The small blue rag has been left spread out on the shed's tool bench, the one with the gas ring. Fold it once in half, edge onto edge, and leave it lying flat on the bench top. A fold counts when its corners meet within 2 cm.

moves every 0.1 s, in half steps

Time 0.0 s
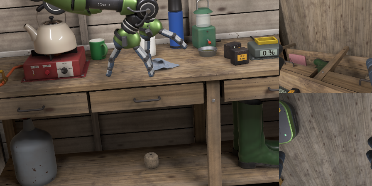C520 R483617618500600500598500482126t500425646i512574647m488574647e419534598 L517616661547588491414548516126t500575645i512426647m488426647e420560678

R492496499 L496498499t500499500i500501500m500501500
L501498506502504498500t500491500i500509500m500509500
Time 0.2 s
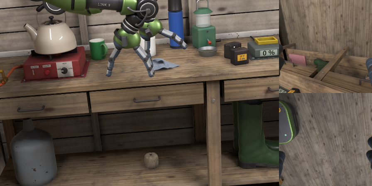C520 R483617618500600500598500482126t500425646i512574647m488574647e419534598 L517617661547588491414548516126t500574646i512427647m488427647e420560678

L507500517509510497500t500488500i500512500m500512500
L518502539517520495500t500489500i500511500m500511500
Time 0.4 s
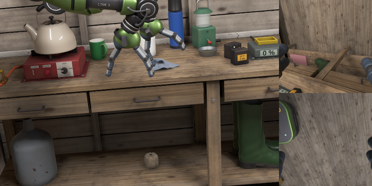C520 R483617618500600500598500482126t500425646i512574647m488574647e419534598 L518617662547588492415548520112t500565646i512436647m488436647e420560678

L528504561527530494500t500489500i500511500m500511500
L533504581535540496500t500489500i500511500m500511500
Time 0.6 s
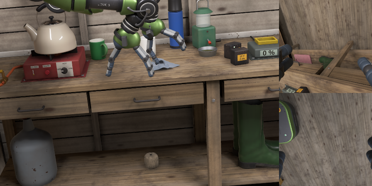C520 R483617618500600500598500482126t500425646i512574647m488574647e419534598 L520617668548587494418548531100t500559646i512442647m488442647e421559679

L535504593541546499500t500489500i500511500m500511500
L530502600544550503500t500489500i500511500m500511500
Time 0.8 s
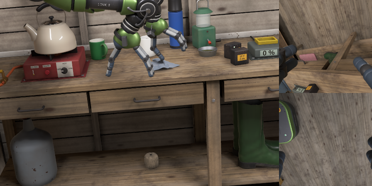C520 R483617618500600500598500482126t500425646i512574647m488574647e419534598 L523618676548588498423543547086t500552646i512449647m488449647e423557680

L524498599545552507500t500489500i500511500m500511500
L518496600545552511500t500489500i500511500m500511500
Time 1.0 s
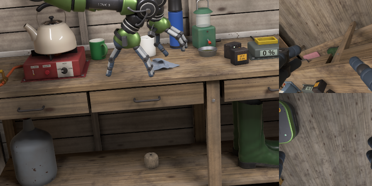C520 R483617618500600500598500482126t500425646i512574647m488574647e419535598 L525618682547588501428537559076t500547646i512454647m488454647e426555681

L512494599546550516500t500489500i500511500m500511500
L506492596545548520500t500499500i500501500m500501500
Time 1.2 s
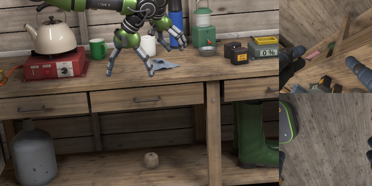C520 R483617618500600500598500482126t500425646i512574647m488574647e419535598 L527618692542590507439523576060t500539646i512462647m488462647e427553683

L502488596547548524500t500490498i500508499m500508499
L499484595546546528500t500495500i500504500m500504500
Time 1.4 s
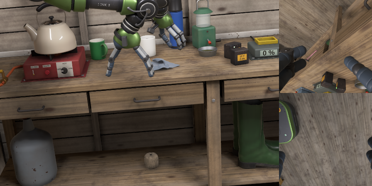C520 R483617618500600500598500482126t500425646i512574647m488574647e419535598 L527617700537592513449509585055t500536645i512464647m488464647e429551684

L495482594545546532500i500505500m500505500
L493476594545544534500t500490499i500508499m500508499
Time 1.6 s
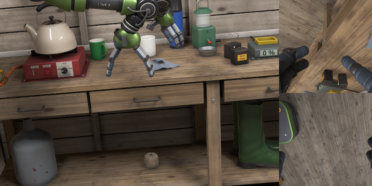C520 R483617618500600500598500482126t500425646i512574647m488574647e419535598 L527616706533593518457497590051t500534646i512466647m488466647e431549685

L489474593544542538500t500499500i500501500m500501500
L487470589542538537500t500502500
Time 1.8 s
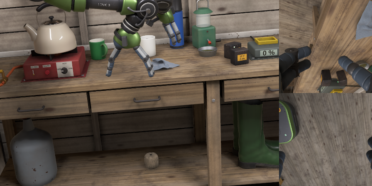C520 R483617618500600500598500482126t500425646i512574647m488574647e419535598 L527614716524593528473479594044t500530645i512469646m488469646e432548687

L486468583541536537500
L486470571535528534500
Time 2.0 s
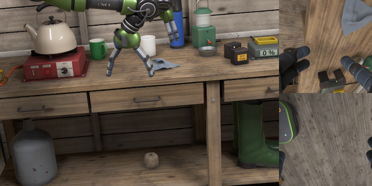C520 R483617618500600500598500482126t500425646i512574647m488574647e419535598 L526612724517592536485466593049t500534645i512467647m488467647e433546688

L487474553526522527500
L491480533517514517500
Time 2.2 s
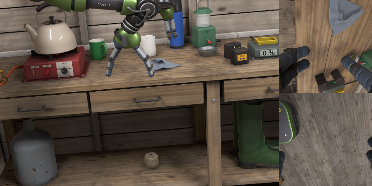C520 R483617618500600500598500482126t500425646i512574647m488574647e419535598 L525610728513590542494459591049t500534645i512467647m488467647e435544689

hold
hold
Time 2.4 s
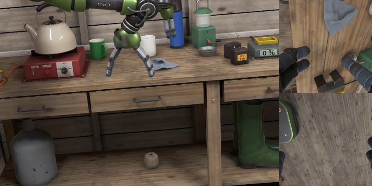C520 R483617618500600500598500482126t500425646i512574647m488574647e419535598 L525609729511589544497456590050t500534645i512467647m488467647e435544689

hold
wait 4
R494500497e504492499
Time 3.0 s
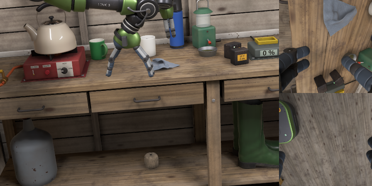C520 R483617618500600500598500482126t500425646i512574647m488574647e419535598 L525609729511589544497456590050t500534645i512467647m488467647e435544689

R494502497e504494499
R492506497e504502499
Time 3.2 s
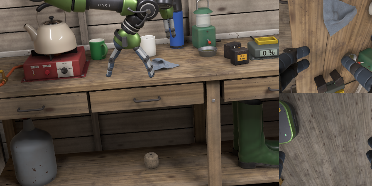C520 R483617618500600500598500482126t500425646i512574647m488574647e419535598 L525610729511589544497456590050t500534645i512467647m488467647e434545689

R492510497e504506499 Le504508499
R492514497e504510501 Le502514500
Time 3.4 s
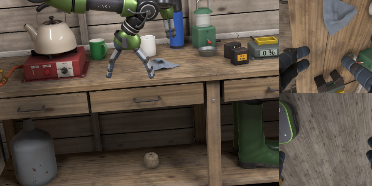C520 R483619618500600500598500482126t500425646i512574647m488574647e419536598 L525610729511589544497456590050t500534645i512467647m488467647e434547689

R492518497e504514501 L494494499e500520500
R494520499e504516501 Le498526500
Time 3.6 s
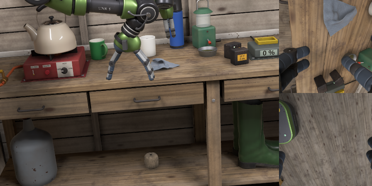C520 R483620618500600500598500482126t500425646i512574647m488574647e419537598 L525609729511589544497456590050t500534645i512467647m488467647e433549689

R494524499e504520501 Le498528498
R492528499e504524501 Le500532500
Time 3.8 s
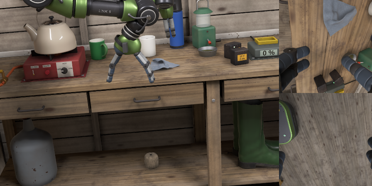C520 R483623618500600500598500482126t500425646i512574647m488574647e419539598 L525609730511589544497456590050t500534645i512467647m488467647e433552689

R492530497e504528499 Le500534500
R492534497e504532499 Le502538498
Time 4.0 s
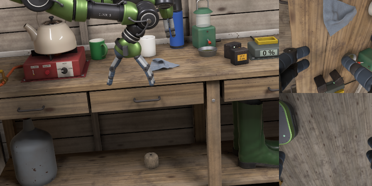C520 R483625618500600500598500482126t500425646i512574647m488574647e419542598 L525609730511589544497456590050t500534645i512467647m488467647e432555689

R494538497e504534499 Le502540498
R494540497e504538499 Le502540498
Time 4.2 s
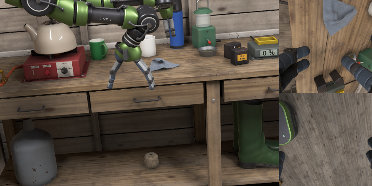C520 R483629618500600500598500482126t500425646i512574647m488574647e419545598 L524609730511589544497456590050t500534645i512467647m488467647e432559689

R494542497e504540501 Le504542499
R494544497e504542501 Le504542501
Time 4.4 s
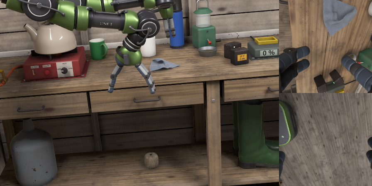C520 R483633618500600500598500482126t500425646i512574647m488574647e419549598 L524609730511589544497456590050t500534645i512467647m488467647e431564689

R492548499e504544501 Le506544499
R492550499e504544501 Le508544499
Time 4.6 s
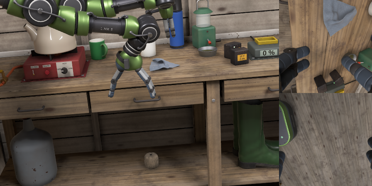C520 R483637618500600500598500482126t500425646i512574647m488574647e419553598 L524609730512589544497456590050t500534645i512467647m488467647e431568689

R492552499e506542501 Le508542499
R494554497e510536502 Le508540499
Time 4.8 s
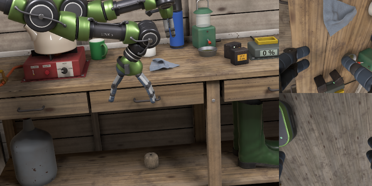C520 R483642618499600500598500482126t500425646i512574647m488574647e419557598 L524609730511589544497456590050t500534645i512467647m488467647e432572689

R494556497e510534502 Le510540500
R494556497e512532502 Le512540500
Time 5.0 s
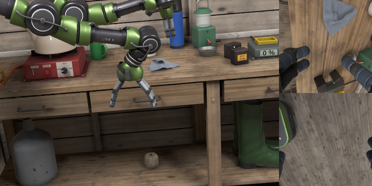C520 R483647618500600500598500482126t500425646i512574647m488574647e420561598 L524609730511589544497456590050t500534645i512467647m488467647e432576689

R492558497e510534502 Le512540500
R492558497e510534502 Le512538498
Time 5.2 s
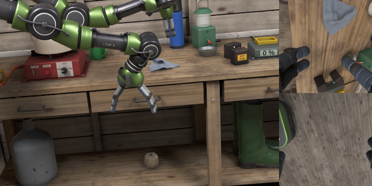C520 R483650618500600500598500482126t500425646i512574647m488574647e421564598 L524609730511589544497456590050t500534645i512467647m488467647e432580689

R492556497e508540501 Le512538498
R494554499e504548501 Le514538498
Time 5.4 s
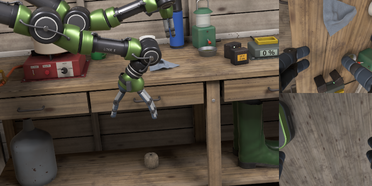C520 R483657618500600500598500482126t500425646i512574647m488574647e421567598 L524609730511589544497456590050t500534645i512467647m488467647e433583689

R492556499e502554500 Le514538498
R492554499e500560500 Le516536499
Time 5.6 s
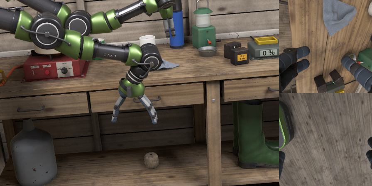C520 R483660618500600500598500482126t500425646i512574647m488574647e421571598 L524609730511589544497456590050t500534645i512467647m488467647e434587689

R492556497e500556498 Le514534500
R492554497e500556498 Le516534499
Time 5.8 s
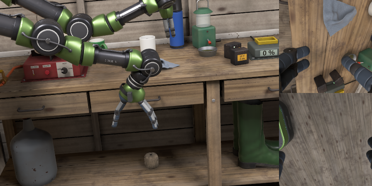C520 R483665618500600500598500482126t500425646i512574647m488574647e421576598 L524609730511589544497456590050t500534645i512467647m488467647e435591689

R492554497e502556498 Le516532499
R494554497e500556500 Le516532499
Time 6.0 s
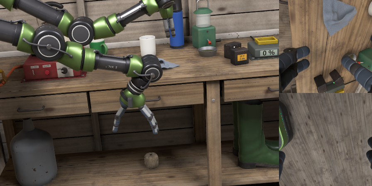C520 R483670618500600500598500482126t500425646i512574647m488574647e421581598 L524609730512589544497456590050t500534645i512467647m488467647e436594689

R494554499e500560500 Le516532499
R494554499e498564500 Le516532499
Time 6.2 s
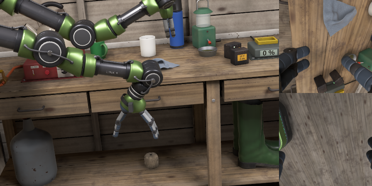C520 R483676618500600500598500482126t500425646i512574647m488574647e422586598 L524609730511589544497456590050t500534645i512467647m488467647e437597689

R492550499e494572499 Le518530499
R492550497e494570497 Le516528499
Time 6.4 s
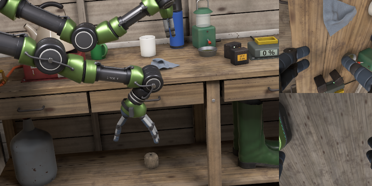C520 R483680618500600500598500482126t500425646i512574647m488574647e421591598 L524609730512589544497456590050t500534645i512467647m488467647e438600689

R492548497e492572497 Le516526499
R494544497e492570497 Le516526499
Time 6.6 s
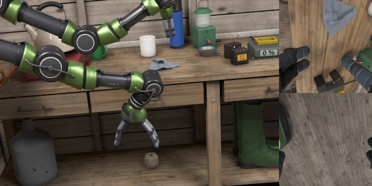C520 R483684618500600500598500482126t500425646i512574647m488574647e420598598 L524609730511589544497456590050t500534645i512467647m488467647e439603689

R494542499e494564497 Le516524499
R494540499e498552500 Le514520498
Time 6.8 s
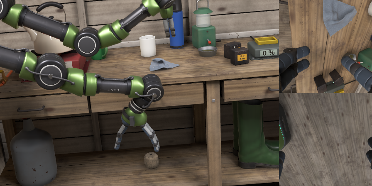C520 R483688618500600500598500482126t500425646i512574647m488574647e420604598 L524609730512589544497456590050t500534645i512467647m488467647e441605689

R494536499e502538500 Le512516500
R494534497e502530500 Le510514500
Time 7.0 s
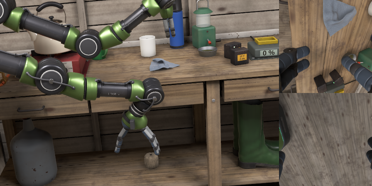C520 R483691618500600500598500482126t500425646i512574647m488574647e419608598 L524609730512589544497456590050t500534645i512467647m488467647e442607689

R492532497e502526498 Le510512500
R494528497e502524498 L496500497e508510499
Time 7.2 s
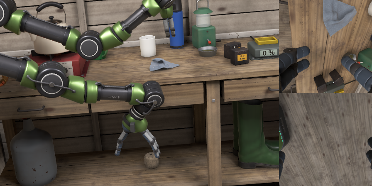C520 R483694618500600500598500482126t500425646i512574647m488574647e419611598 L524609730511589544497456590050t500534645i512467647m488467647e442608689

R494524499e502520500 Le508508499
R494520499e504518501 Le508506499
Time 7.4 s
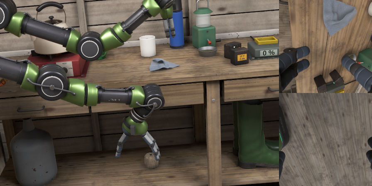C520 R483696618500600500598500482126t500425646i512574647m488574647e419613598 L524609729511589544497456590050t500534645i512467647m488467647e443609689

R494516499e504514501
R494514497e502510500
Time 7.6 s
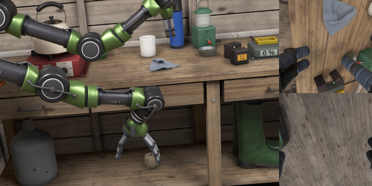C520 R483698618500600500598500482126t500425646i512574647m488574647e419615598 L524609729511589544497456590050t500534645i512467647m488467647e443610689

R494510497e502504498
R494506497e502502498
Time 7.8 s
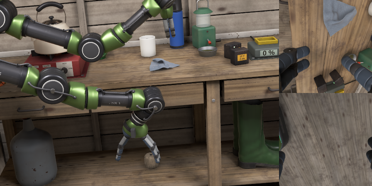C520 R483699618500600500598500482126t500425646i512574647m488574647e419616598 L524609729511589544497456590050t500534645i512467647m488467647e444611689

Re502498500
hold
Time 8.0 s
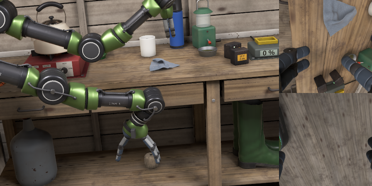C520 R483699618500600500598500482126t500425646i512574647m488574647e419617598 L524609729511589544497456590050t500534645i512467647m488467647e444611689

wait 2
L499506508
L499514518502502502500
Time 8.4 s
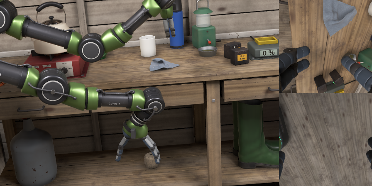C520 R483699618500600500598500482126t500425646i512574647m488574647e419617598 L524609730512589544497456590050t500534645i512467647m488467647e444611689

L500530538
L499544557503504505500
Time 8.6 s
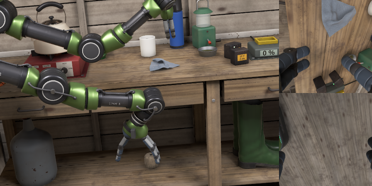C520 R483699618499600500598500482126t500425646i512574647m488574647e419616598 L525611732511589544498455590050t500534645i512467647m488467647e443612691

L500560575503506505500
L502570585505508505500
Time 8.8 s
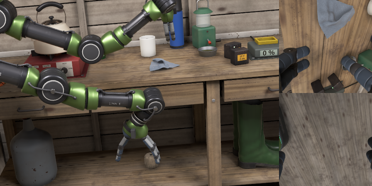C520 R483699618500600500598500482126t500425646i512574647m488574647e419616598 L525616738510589545499455589050t500534645i512467647m488467647e442614693

L503574594505508505500
L502578596505508507500
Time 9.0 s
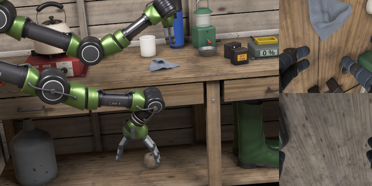C520 R483699618500600500598500482126t500425646i512574647m488574647e419616598 L525622745510588546502454589050t500534645i512467647m488467647e441617697

L502576596505508507500
L500578595505508507500
